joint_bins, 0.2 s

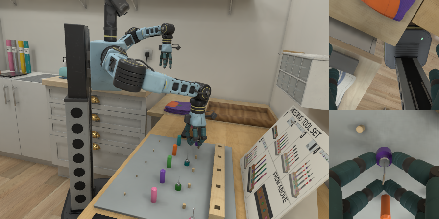R joints 66 86 -80 110 84 -78 107, 398 -408 57, 0 0 -100, 15 -99 0, 14, tips 18 -15 130, 19 15 130, -19 6 127, -19 -7 128. L joints 131 59 -107 115 -63 98 -35, 393 224 299, 0 0 -100, 0 -100 0, 112, tips 19 66 131, 19 -66 131, -19 -66 131, -19 66 131. Torso joints 622. Base. Camera 66 -1250 466, 22 93 -29, 98 -21 6

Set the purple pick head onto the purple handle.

137 117 137 134 131 109 137 0 128 128 128 128 128 128 128 128 128 128 128 128 128 128 128 128 128 128 128 255 128 128 128 128 128 128 128 128 128 128 128 128 128 128 128 128
